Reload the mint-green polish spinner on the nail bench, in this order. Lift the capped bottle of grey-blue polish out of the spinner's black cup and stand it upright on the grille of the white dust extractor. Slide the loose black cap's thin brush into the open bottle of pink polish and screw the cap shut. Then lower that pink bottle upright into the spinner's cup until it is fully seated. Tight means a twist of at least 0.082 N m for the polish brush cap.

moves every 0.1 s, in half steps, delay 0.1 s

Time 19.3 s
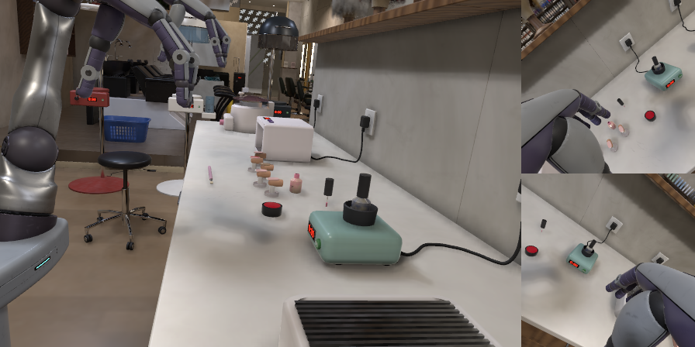C515 R459512379501600500600499503106t516488636i528615637m506616638r482616634 L462500475501600500400501497106t517512636i528385637m505384638r482384634

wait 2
Lr501510502
Lr504541499
Lr506569479
Lr505567459
Lr503539464
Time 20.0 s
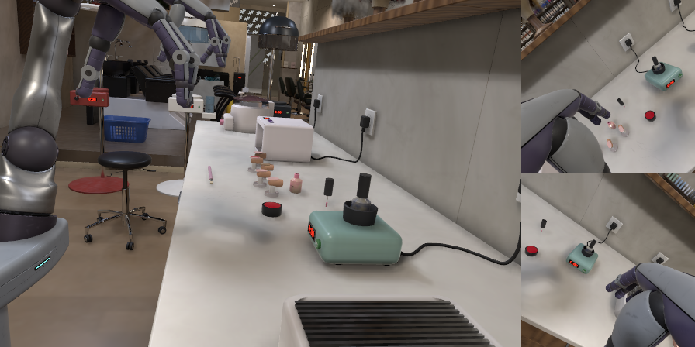C515 R459512379501600500600499503106t516488636i528615637m506616638r482616634 L462500475501600500400501496106t516512636i528385637m505384638r487443624

hold
Lr500505490
Lr500503492
R506502502t500506501i499494501m500494500r501494500 L506504502498500501500t500494501i499506501m500506500
R517504507501500498500t500511501i499489501m500488500r501488500 L513510505494498507500t500489501i499511501m500512500
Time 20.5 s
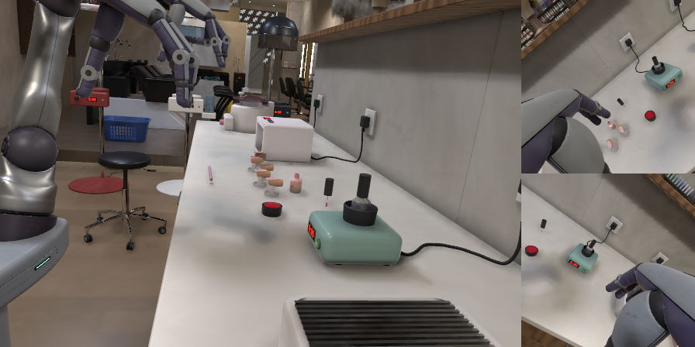C515 R459512379501600500600499503106t516488636i528614637m506615638r482616634 L462500475501600500400501496106t517512636i528385637m506385638r489469590

R532506513502498494500t500511501i499488500m500488500r501488500 L526520511491496512500t500488501i499512500m500512500r500500499
R545508516500498492500t500512500i499490500m500488500r501489500 L537528516487494517500t500488500i499510500m500512500
R558512522500496492500t500511500i499490500m500488500r501489500 L550538521482494520500t500489500i499510500m500512500
R570514527501496490500t500511500i499489500m500488500r501489500 L558544524480492522500t500489500i499511500m500512500
R575516528501496488500t500511500i499490500m500488500r501489500 L563548527477492523500t500495500i500502500m500502500r500500499
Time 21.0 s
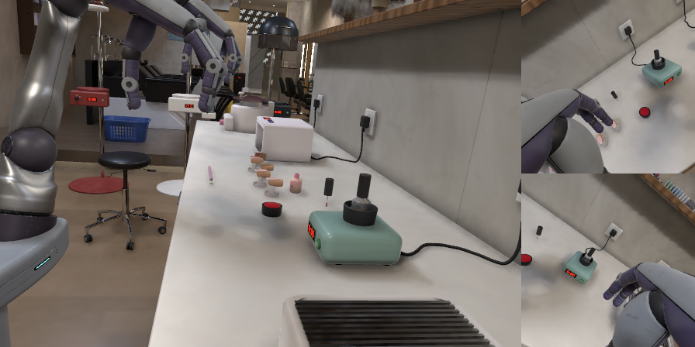C515 R471514384506600501600494505072t517507637i527596638m506596638r484596634 L471507479486598487401485493073t517493637i527404638m505405638r489469588

R579516529502496486500t500510500i499490500m500495500r500495500 L565552529474494522500t501481499i499508500m500508499r500501496
R579516531502496486500t500502500i500496500m500495500r500495500 L567554530471494517500t500498500i500503500m500502500r500499500
R577518529501498488500t500502500i500497500r500496500 L567554530470496513500t500491499i500506499m500508499r500500499
R579520529501496488500t500503499i500497499 L570558533467498508500t499506500i500500499m500499500r500500502
R577520529502496486500t501515498i499490499m500496499 L568558532466498503500i500499500
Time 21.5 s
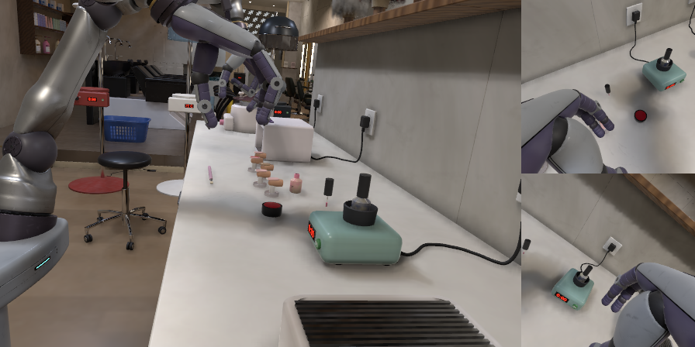C515 R493519392517599502598483508053t517516637i526586638m505585638r485586634 L488522486471587461406466495052t517481637i526412638m506413637r489469587

R577520529502496486500t500501500i500498500m500499500 L568560532467498500500
R579522529502496486500i500503500 L569562530466498497500
R579522529502496486500m500502500 L567564530465500493500
R575522528502496486500m500501500 L564562531466500489500
R577524529501496488500 L564564531469498486500
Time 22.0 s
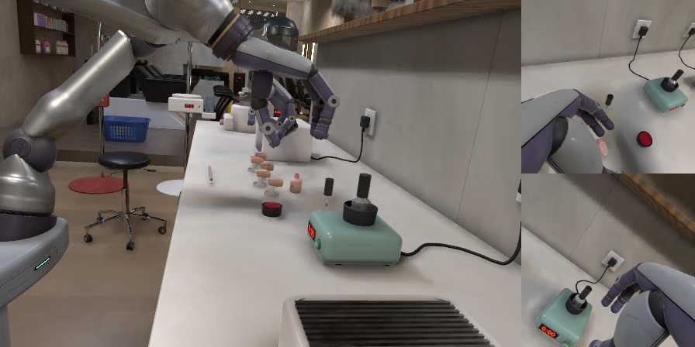C515 R517525401530595504595470512050t516519637i526585638m505585638r485585634 L508539494474569433405470507059t516486637i526410638m506410637r489470588

R577526529501496488500 L563564529469498484500
R575526528504498486500 L559564528470496482500
R574524526504498486500 L557564527470496480500
R568522524501496488500 L554558524475496479500
R558520522501496490500 L546552520478496480500
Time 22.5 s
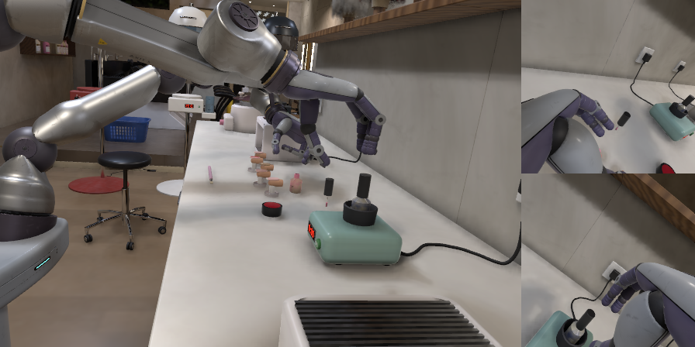C515 R535531408538592507591461514050t516518637i526585638m505585638r485585634 L524555500484554417401488511059t516486637i526410638m506410637r489470588

R543514516500498492500 L533538515483496485500
R530510510 L524528510488496491500
R517504505501500496500 L513514505493498494500
hold
hold
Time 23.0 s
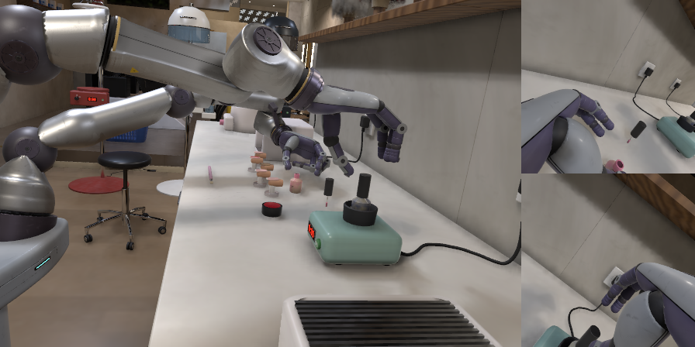C515 R544534411543590508589456516050t516518637i526585638m505585638r485585634 L531562503492546411400500509059t516486637i526410638m506410637r489470588

hold
R502502499t500501500r500499500 L500502500t500499500
R506514500t500504500i500496500m500495500r500495500 L496512499500502500500t500494500i500505500m500505500
R510526501 L491526496
R508536500t500501500i500501500m500499500 L486536490500504500500i500505500m500505500
R506538500t501510498i500496499m500498499 L487538486500504500500t500496500m500502500
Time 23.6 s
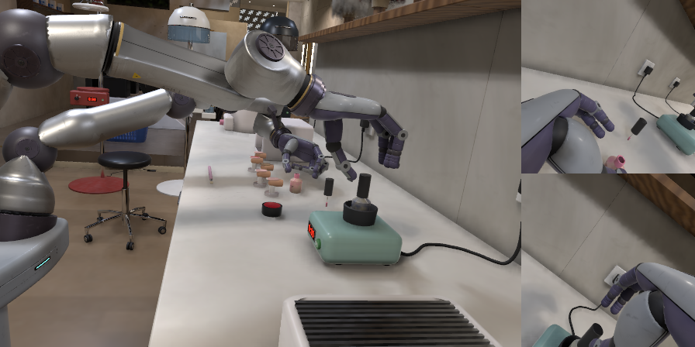C515 R546537411543590507589456516044t517521637i525582638m505581638r485581634 L530565503491545411401500510051t516482637i526414638m506414638r489470588

R504536499t500501500i500498500m500499500 L490534485t501485498i499508499m500507499r500501496
R502530501t500506499i500496500m500497500 L494524484500502500500t500497500i500503500m500502500r500500499
R500516500t499496501i500500501m500500501 L498510491t500504500i500499500m500499500r500499501
R500506500m500501500 L499504496
hold
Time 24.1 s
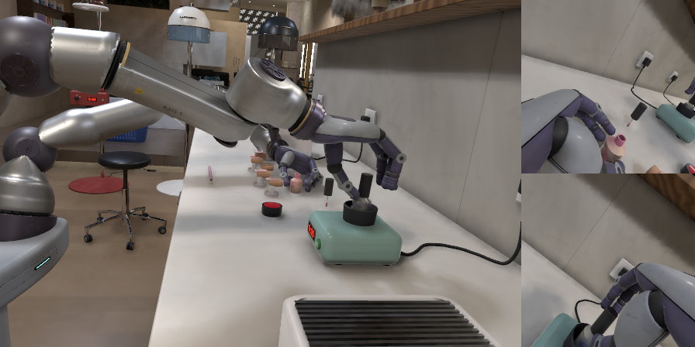C515 R546545411543590507589456516038t517525637i525579638m505579638r486581634 L527572499489545412401500513043t516477637i525418638m506418637r489469587

Rt500499500 L500500500
Rt500504500i500496500m500497500r500496500 Lt500497500i500503500m500502500
Rt500506500i499494500m500495500r501494500 Lt500495500i500505500m500504500
Ri499494500r501494500 Li500505500
Rt500505500i499494500m500495500r501494500 Lt500496500i500505500m500504500
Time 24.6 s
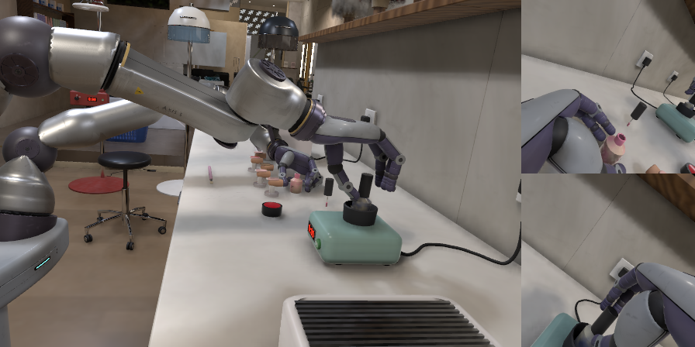C515 R546546411543590508589456516032t516527637i525575638m506577638r486576634 L527572499489545412401500513040t516476637i525421638m505420637r489469588

Rt500505500i499494500m500495500r501494500 Lt500497500i500505500m500504500
Rt500505500i499494500m500495500r501494500 Lt500497500i500505500m500504500
Rt500499500i499494500m500495500r501494500 Lt500497500i500505500m500504500
Ri500499499m500495500r501494500 Lt500497500i500505500m500504500
Rm500495500r501494500 Lt500496500i500505500m500504500
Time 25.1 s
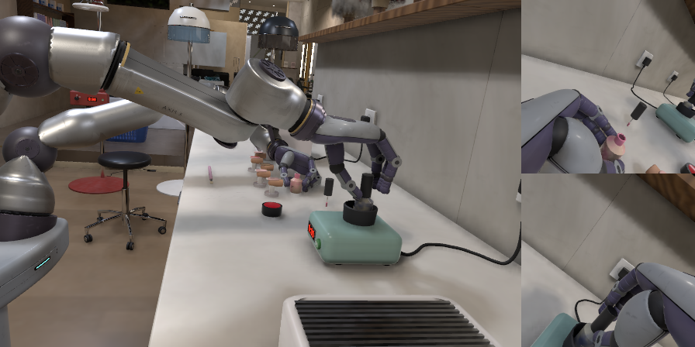C515 R546545411543590508589456516021t516530637i524567638m505568638r487565634 L527572499489545412401500513028t517472637i524429638m505426637r489469588

Rm500495500r501494500 Lt500501500i500501500m500504501
Ri500501500m500495500r501494500 Lt500499500i500502500m500499501
Ri500501500m500495500r500495500 Lt500495499i500504499m500500499r500501499
Rm500495500 Lt501490498i500505498m500502498r500502495
Ri500501500m500495500 Lt501488497i499506498m500505498
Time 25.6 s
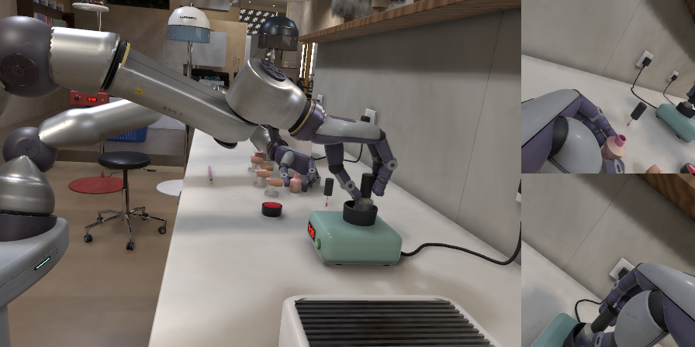C515 R546545411543590508589456516019t516529637i524569638m505560638r488557634 L527572499489545412401500513026t517471637i524430638m506428637r489470586

Rt500504499m500501500r500503500 Lr500501495
Rt501509498i500497499m500500499 Li499507498r500501495
Rt500507500i500496500m500498500r500499500 Lr500501495
Rt500501500i500501500m500500501r500501500 Lr500501495
Rt500504499i500499500m500500499 Lr500501495
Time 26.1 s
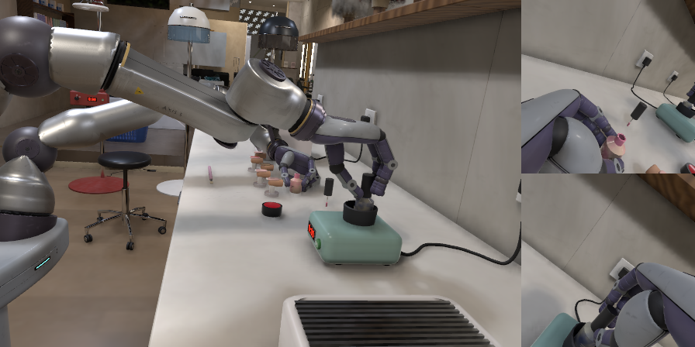C515 R546545411543590508589456516014t516533637i524568638m505558638r488558634 L527572499489545412401500513025t517470636i524430638m506429637r489472579

Rt501508498i500497499m500499499 Lr500501495
Rt501506498m500499499 Lr500500495
Rt501504499r500499500
Rm500499500
hold
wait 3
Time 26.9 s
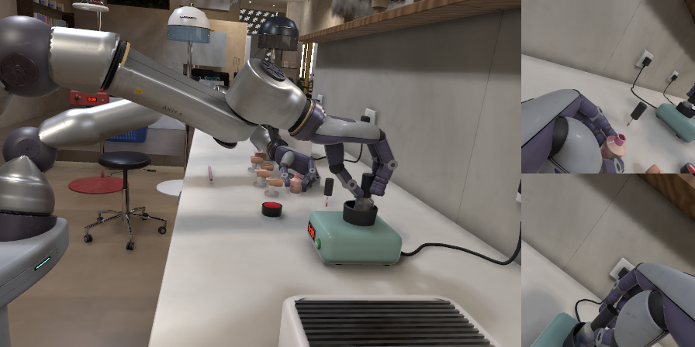C515 R546546411543590508589456516013t516534636i524569638m505558637r488559634 L527572499489545412401500513025t517470636i524430638m506429637r489472572

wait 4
R500490500t500506499i500496499m500499499 L499486498t501485497i499509498m500506498r500500499
R500480500t500507499 L495468497t501483496i499510497m500507497
R500470500t501508498i500495499m500498499 L489446495i499511497
R500468500t501510498 L486432492t501483495
R497468489500502500500t501511497i500494498m500497499 L480422489
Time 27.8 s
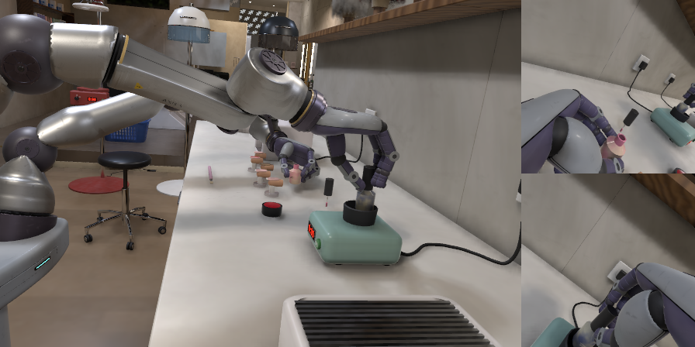C515 R546540411543590508589456516011t516535636i524568638m506557637r488559634 L525562498489545412401500512024t517470637i524431638m506429637r489472571

R491472473499506502500t501512497i499493498 L475424485500502500500
R486474453499508504500t502512496i499491497 L462430478500504500500
R483480440498510506500t502513496i499490497m500498499 L450442470500506500500
R483488431500512506500 L439460463500508500500
R483490429500512506500t502514496i499488496m500497499r500498500 L432478459500510500500
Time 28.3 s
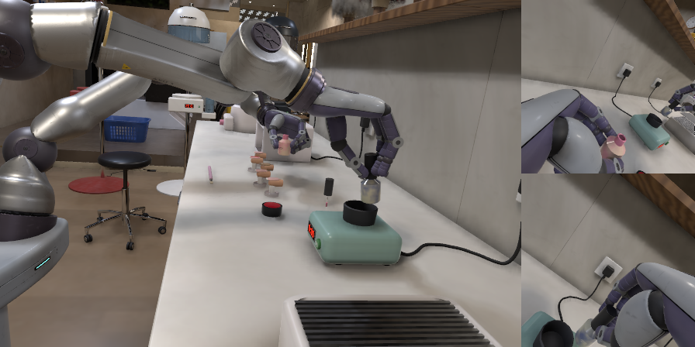C515 R543535400540591505591459510007t516538636i524568638m506555636r488559634 L515546492486545412401500515024t516470637i524431638m506429637r489472571

R488494427500512506500 L431492457500510500500
R490496427500512506500m500498500 L429496456500510500500
R491498425498514506500 L429498456500510500500
R490500427498514506500 L428502458500508500500
R493500426500512506500t503515495i499487496r500499500 L430506459500508500500
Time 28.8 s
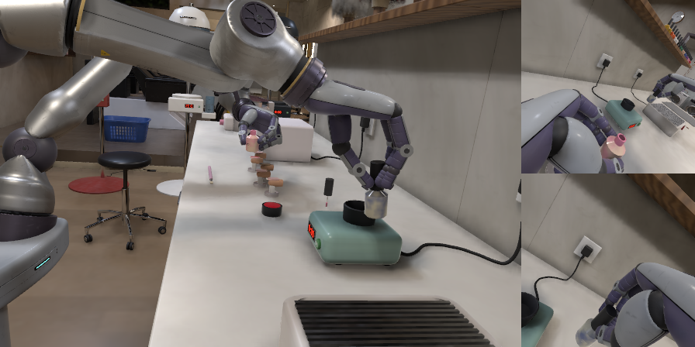C515 R540534379536593500593464498006t516538636i524568638m505553636r488557634 L496544480479545413403500524024t516470637i524431638m505429637r489472571

R493500426500512506500 L434512460500508500500
R493500426500512506500 L445524467502508501500
R491500425498512506500 L451532473
R492500428498512506500 L462538478499504502500
R493498426500512506500 L472542482499504502500
